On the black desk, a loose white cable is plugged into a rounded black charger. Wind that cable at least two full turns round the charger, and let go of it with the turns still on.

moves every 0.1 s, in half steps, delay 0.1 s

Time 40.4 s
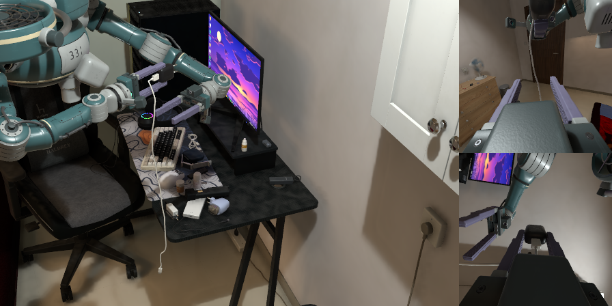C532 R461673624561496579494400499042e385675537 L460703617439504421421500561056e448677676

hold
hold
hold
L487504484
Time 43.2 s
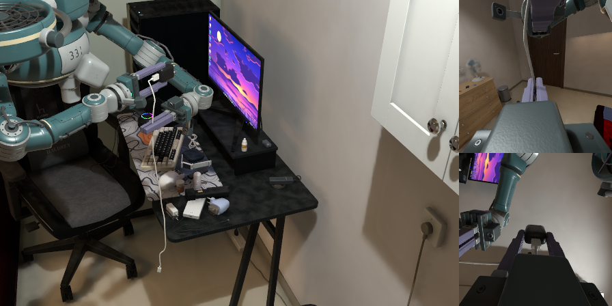C532 R461673624561496579494400499042e385675537 L448705602439504421421500561003e442686681

hold
hold
L530498511504500492500
L559494524509500482500
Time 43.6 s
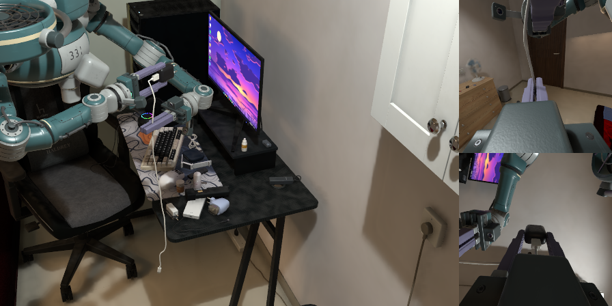C532 R461673624561496579494400499042e385675537 L450705602439505421421501561003e443685680

L579482547513500472500
L578472565517498469500
L578458577521498465500
L568446576521498467500
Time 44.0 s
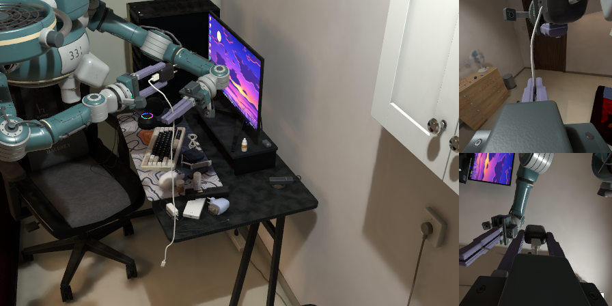C532 R461673624561496579494400499042e385675537 L465700614443526422421510561003e449674683

R500500500494500492500 L556434576519496469500
R500500500487500482500 L538430571517496473500
R500500500473502465500 L522444559515498484500
R500500500460502449500 L509464542512498498500
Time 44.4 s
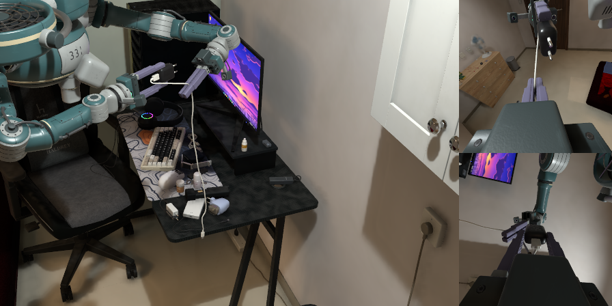C532 R461673624561496579482402508042e385675537 L474687628452546426423517561003e451664693

R498500500444504430500 L497490522510500514500
R500498498433504416500 L488506510509500526500
R498498496427506408500 L476522487505500536500e501510476
R500500496427506406500 L465532473501498540500
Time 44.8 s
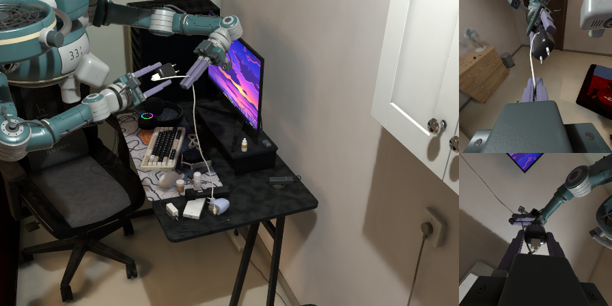C532 R461673625561496579438436545042e386675537 L472687630445543428421502561003e452663691

R498500498427506404500 L455534465497498542500
R500498498427504406500 L451530466497496542505
R498498498427504406500 L453524474501494542500
R500494498427506404500 L456518485505494542500
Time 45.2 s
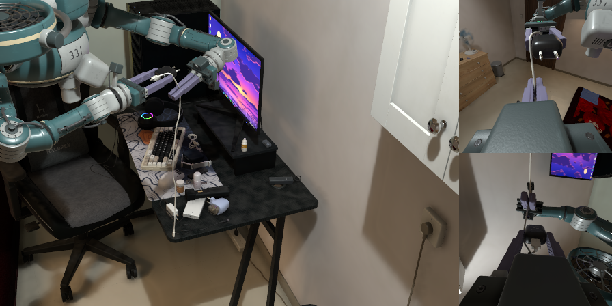C532 R461674624560497580421512560042e385676538 L463692623438525426422481559003e450671690

R500492498429506404500e494516506 L462512497509494538500
R500492500427506402500e492522510 L466506503513494536500
R500500502427504406500e492526512 L468498505519496535500
R500500500427504406500 L468496505523498535500
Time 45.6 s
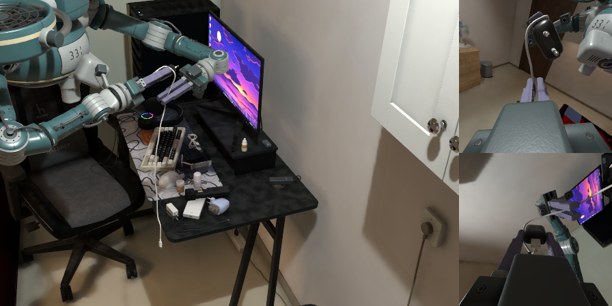C532 R461673624561496579456581538042e384680539 L456693623436516425427457553006e447675695

R500500498427504406500 L470494507525498533500
R500500500425506404500 L474490509525498533500
R500500500425506406500 L474490511525498533500
R500498500425506406500e498506504 L474488509525498533500
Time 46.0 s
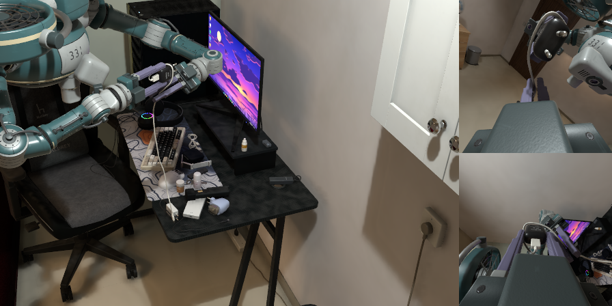C532 R461673624561496579519598490042e383682540 L450691625433513427439433543006e445675700

R500500500427504406500 L476486511525500533500
R500500500425504404500 L476484511525500533500
R502500498425504404500 L476484513525500531500
R502500500425506406500 L478484513525500531500
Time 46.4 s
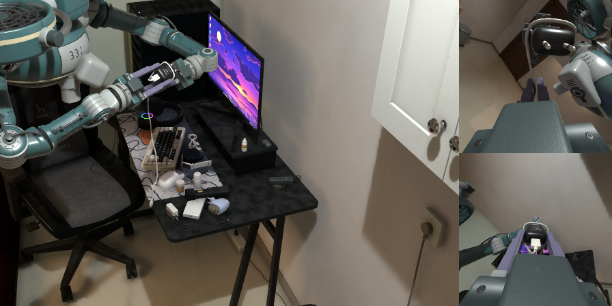C532 R461673624561496579570551449042e382682541 L445688627431511428456415529006e443673704

R500502500427506406500e498506504 L479482515525502531500e494500512
R500500500425506404500 L479480515525504531500e494502510
R500500498425504404500 L479480515525504531500e496498510
R502498500425506404500 L479478515525504529500e498492512
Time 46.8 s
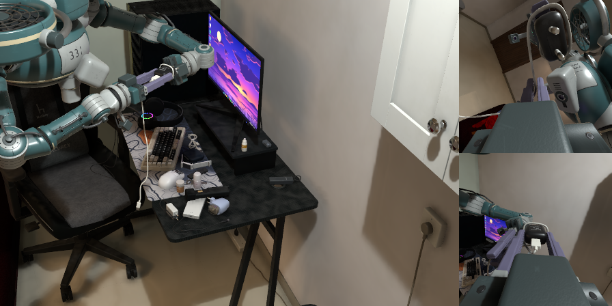C532 R461673624561496579576472441042e382683541 L441685630428508431476404514006e442673707

R500500498425506404500e498504502 L479474515525506531500
R500500500425506404500 L479472515525506531500
R500500500425504406500 L482470513525506531500
R500500500427506406500 L482470513523506529500e496500506
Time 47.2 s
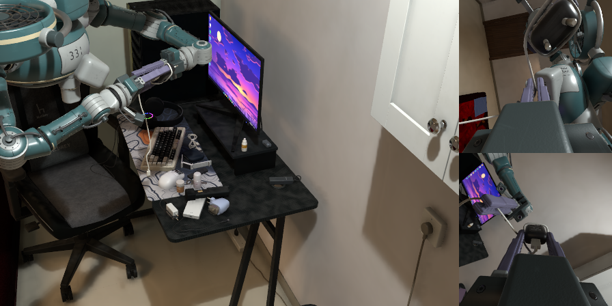C532 R461673624561496579532410471041e382683541 L437679633424504435497400497006e442671709

R500500500427506406500e498502502 L484466513523508531500
R500500500425506404500 L484464511521508531500
R502500500423504403500 L486460510521508533500e498502502
R500500498429504410500 L488462508519508531500e496510500
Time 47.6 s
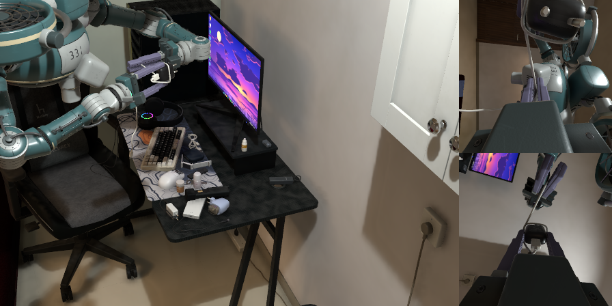C532 R461673624561496579469407519041e382683541 L434672635421498439517403482006e441671710

R500500498448504434500e498506504 L492470506515506523500e496510498
R500500500469502459500 L496482504510502512500
R502500502481502473500 L498488502506502508500
R500500500483502477500e508480488 L498490500504502508500
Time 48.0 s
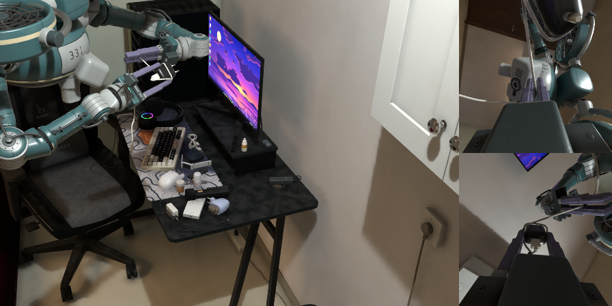C532 R461673624561496579440432542041e382684542 L433668636420493441527408473006e441672710

R502500502483502479500e523442471 L498490500504502508500
R500500498483502479500e529416463 L498490500504500508500
R500500496483502479500 L500488502504502506500
R500500496483500479500 L498490502504502506500e498506498
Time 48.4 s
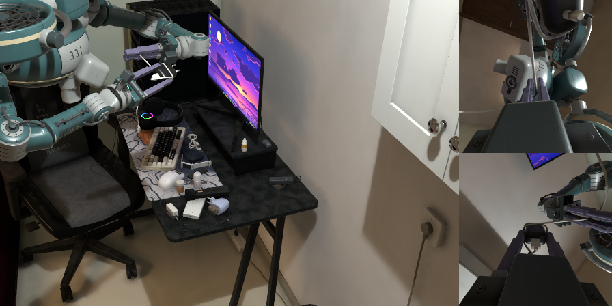C532 R461673624561496579432447550041e386672536 L432666636419490442532410470006e441672710

R500500500477500471500e498504502 L498486500506502510500e498508496
R500500500458502445500 L498472500511504520500e496514494
R500502500439506422500 L500458498517506529500e496520490
R502500498429506408500 L502450496519506533500e495528484
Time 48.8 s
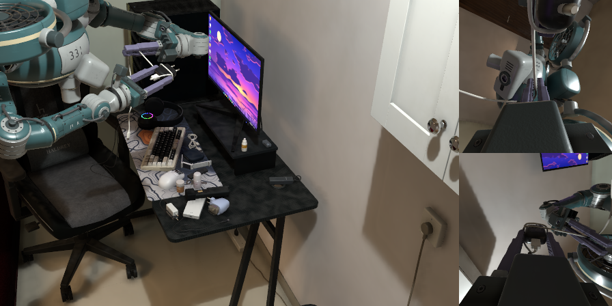C532 R461673624561496579421488560041e386674537 L432661636419485443542417463006e440674708

R502500500427506406500 L504450494519504533500e495526484
R500500500425504406500 L508452492521504529500e501514484
R500502500425506406500 L512454490525504525500e506502486
R500500498425506406500 L516454487527502523500e512494486
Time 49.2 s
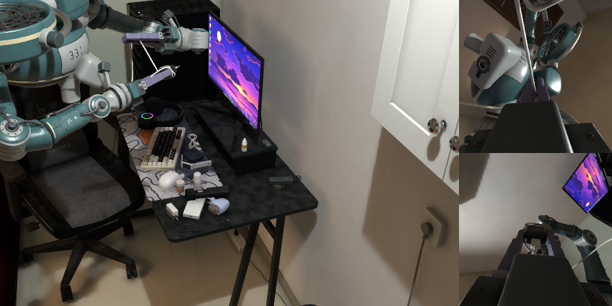C532 R461673624561496579442565549041e385674537 L434651634421478442555433450006e440677705

R500500500427506406500 L519456483529500523500e512492486
R500500500425504406500 L523458479529498523500e513492484
R500500500425504406500 L527460475529496523500e513492482
R500500500425506406500 L529464473529494525500e513492482
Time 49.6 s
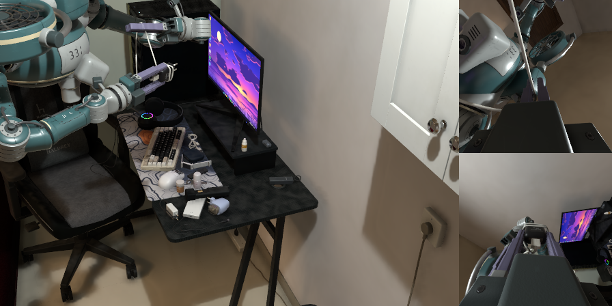C532 R461673624561496579500600506041e385675537 L438643631425478437565454439006e443675702

R500500500425506406500 L533466471529494527500e513492482
R500500502425504406500e494524510 L535470471531492527500e513494480
R500502500431504414500e490530512 L535474471529490525500e513494478
R504504500446506434500e502500500 L527484477523492519500e509496484
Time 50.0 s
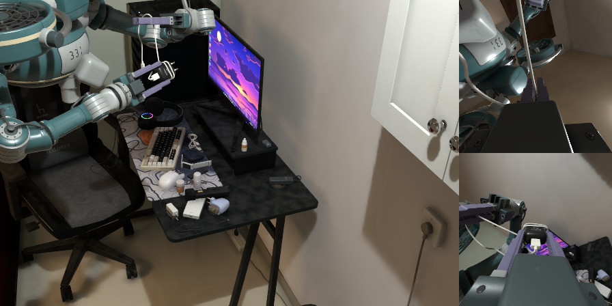C532 R461673624561496579556573461041e384678539 L445637625433479429574479436006e446674698

R502502498464504453500e517452483 L521492485516494513500e504496490
R500500498473502465500 L516496489510496508500e504498492
R498500498475500469500 L514494488510496508500e502498492
R498502500477500471500 L512496488510496508500e502500492
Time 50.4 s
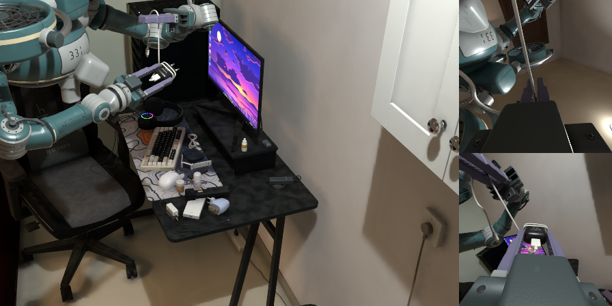C532 R461673624561496579572544447041e386673537 L448635622436480425577491437006e447674695

R500500498473502465500 L514494486512494510500e502500492
R500502500456504445500 L527496479517492517500e507498484
R500500502439504422500 L539494469523490523500e509492482
R500500500429504410500 L545498463525488529500
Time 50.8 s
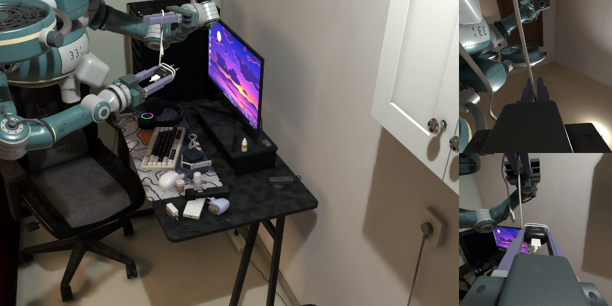C532 R461673624561496579579498439041e386674537 L454634618442482420580507440006e448673692

R500500500431504412500 L545502463527486531500
R500498500452504436500 L545506465525486531500
R500500500475502467500 L547510466525484531500
R500500500490502490500 L545516465523486533500
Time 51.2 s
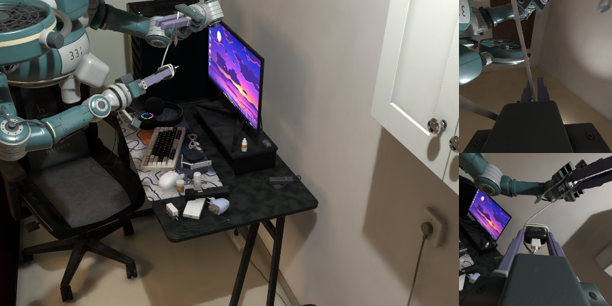C532 R461673624561496579564444447041e385674537 L464636610455486412580537453006e450670691

L543516469521486533500
R500500500500500500500 L529512481513490520500
L512504492506496508500
hold
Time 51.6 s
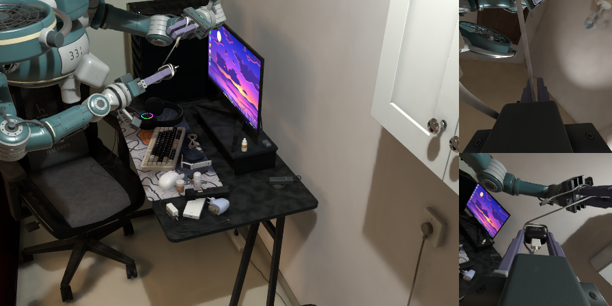C532 R461673624561496579564444447041e385675537 L469638607461488409577550461006e450669690

hold
hold
hold
hold
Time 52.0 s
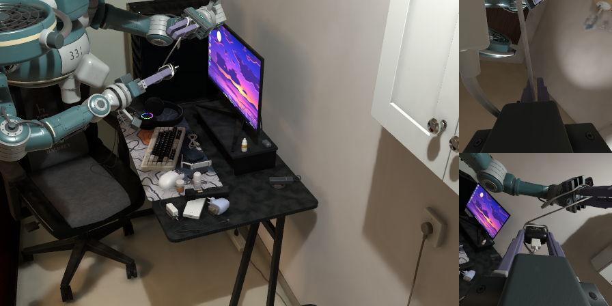C532 R461673624561496579564444447041e385675537 L469637607461487409577550460006e450669690

hold
hold
hold
Le498506492
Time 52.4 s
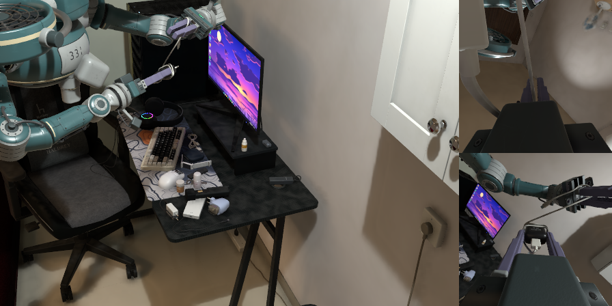C532 R461673624561496579564444447041e385675537 L469638607461488409577550460006e450669690

Le497516480
Le495524472
Le495526464
Le495524460
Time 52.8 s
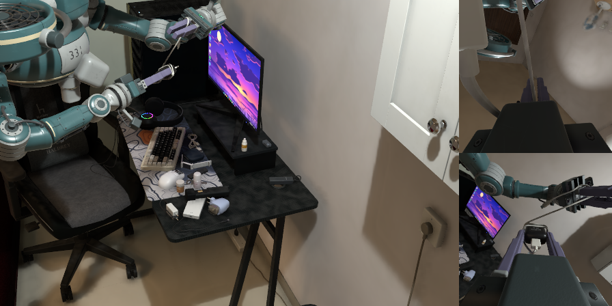C532 R461673624561496579564444447041e385674537 L469638607461488409577550460006e450672685

Le495520458
L498506498504500496540e497512464
L496518496513502484540
R500502500 L494532494521504471540
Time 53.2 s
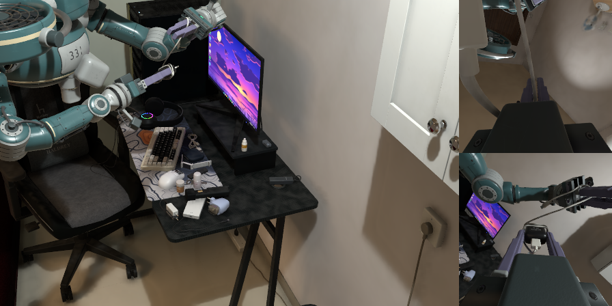C532 R461673624561496579564444448041e385674537 L468639606460492409578549462006e449675679

R500504500 L496548492527508459540
R500508500500500502500 L498558494532510453538
R500512500502500504500 L500562496536510451500
R500518500504502506500 L504562500536508449500
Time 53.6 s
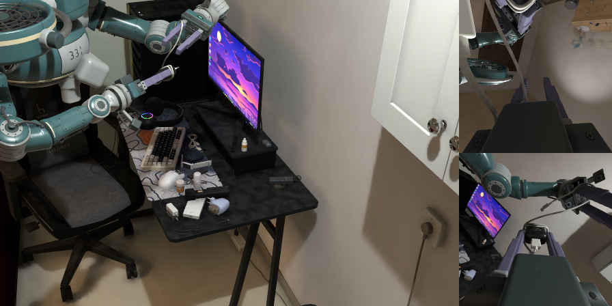C532 R461674624561496579565445447041e385675537 L468650605457523413588531465039e452667678

R498524500504502508500 L508558502536508449500
R498528500504502510500 L512556506536508449500
R498532500506502512500 L516556509536508449500
R496536500506504512500 L520554513536508451500
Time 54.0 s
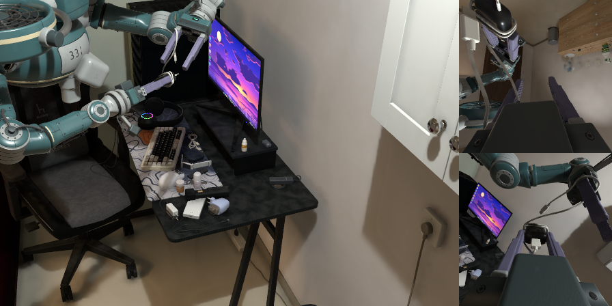C532 R461680624563498578567451445041e384678538 L470661606467557425593508465050e454660677

R496542500506504514500 L522552513536510449500
R494546502506504514500 L524548515536510449500
R492554502507504518500 L528544515536510449500
R486562504507504520500 L527534519534508451500
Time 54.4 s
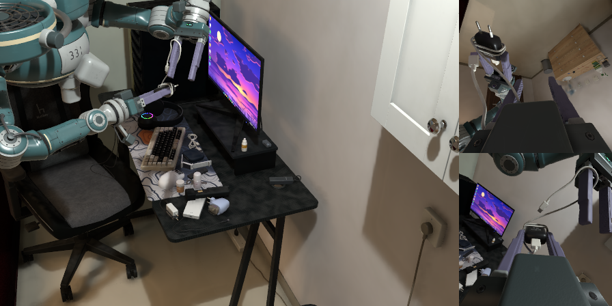C532 R459689624565501576570461441041e381683540 L475671609487582444589485458050e455656676

R482574503509506524500 L525520521531508455500
R474588505509506528500 L521504523525506463500
R468592509509506530500 L511480520515504480500
R466588509509506530500 L501466518
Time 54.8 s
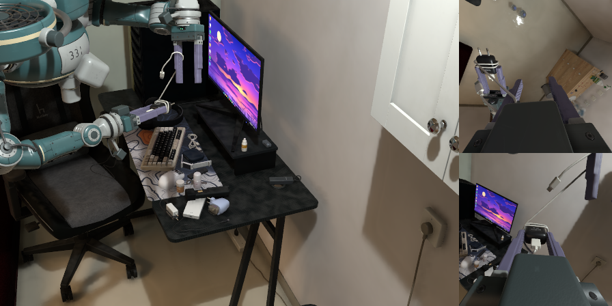C532 R455704625567507574573478435041e374690544 L479673613507591459582471450051e455653676

R466576509507506526500 L497460516502500500500e500480496
R474554507503504518500 L498468514e500488488
R486526504502502510500
R496508502 L498496502
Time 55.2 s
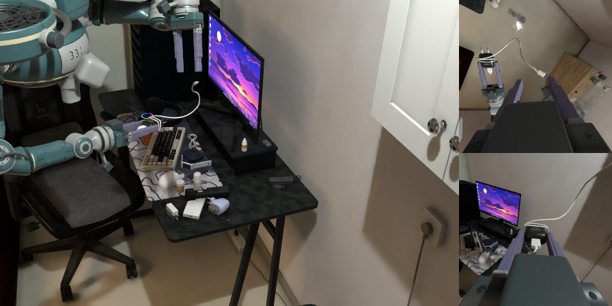C532 R450716627568514572573490432041e369695547 L478667616507591460582472450050e455650675

hold
L500500500
hold
hold
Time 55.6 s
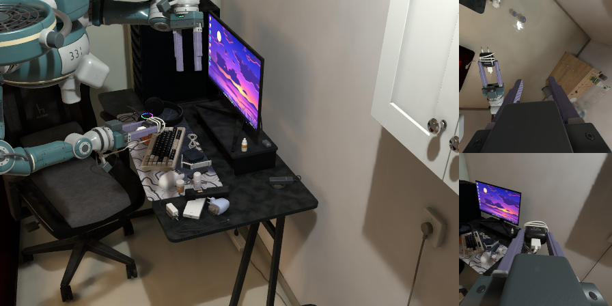C532 R450716627568514572573491432041e369695547 L478667616507591460582472450050e455650675

hold
hold
hold
hold
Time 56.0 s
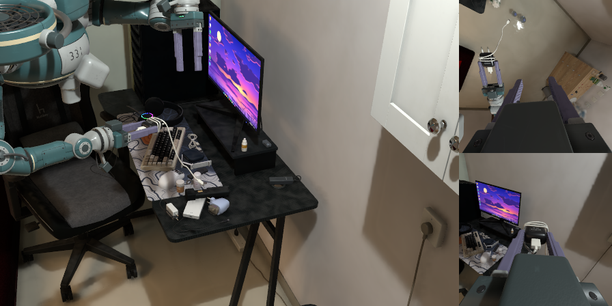C532 R450716627568514572573491432041e369695547 L478667616507591460582472450050e455650675

hold
hold
hold
hold
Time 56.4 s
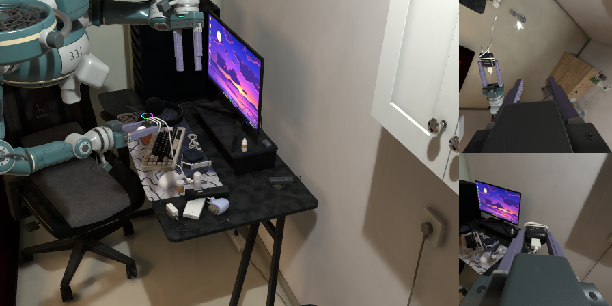C532 R450716627568514572573491432041e369695547 L478667616507591460582472450050e455650675

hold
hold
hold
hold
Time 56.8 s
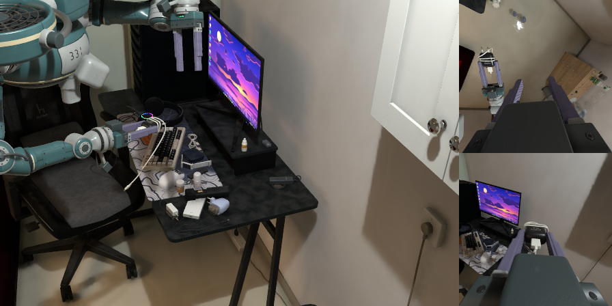C532 R450716627568514572573491432041e369695547 L478667616507591460582472450050e455650675

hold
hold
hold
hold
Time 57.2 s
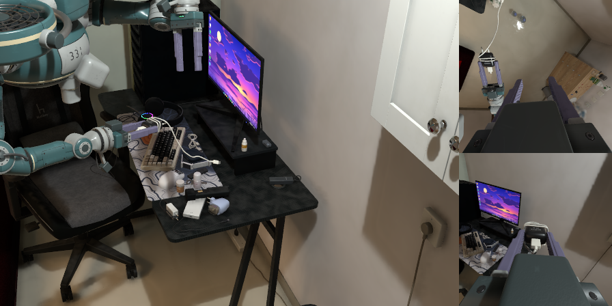C532 R450716627568514572573491432041e369695547 L478667616507591460582472450050e455650675

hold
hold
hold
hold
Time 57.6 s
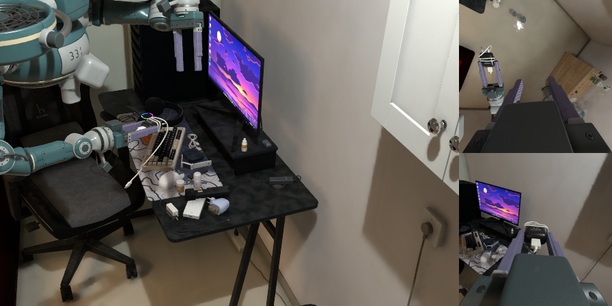C532 R450716627568514572573491432041e369695547 L478667616507591460582472450050e455650675

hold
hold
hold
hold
